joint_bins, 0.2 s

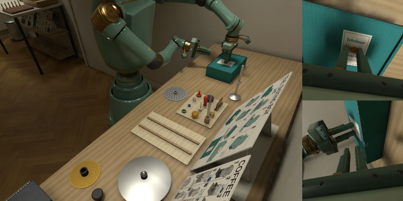R joints 52 -12 -90 80 -7 -102 -145, 504 163 110, 97 11 -20, -21 8 -97, 13. L joints 100 19 -108 63 121 -86 55, 620 150 83, 0 1 -100, -24 -97 -1, 20. Torso joints 240. Base. Camera 709 -980 666, -37 68 -63, 90 44 -6

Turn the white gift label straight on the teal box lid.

128 128 128 127 128 128 128 31 126 128 128 127 126 130 127 46 128 128 128 128
